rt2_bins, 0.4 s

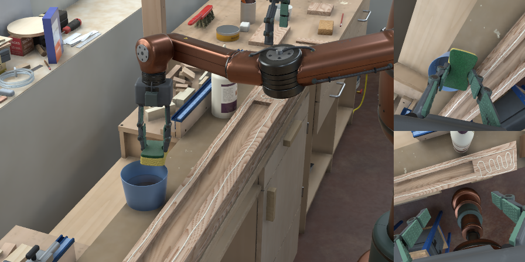R 510 -13 1258, 0 0 -100, 0 -100 0, 138. L 720 409 1074, -1 11 -99, -95 -30 -2, 48. Camera 1 1770 2021, 34 -79 -51, -92 -39 -2

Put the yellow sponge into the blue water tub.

0 128 128 128 128 128 128 0 120 86 127 122 124 187 168
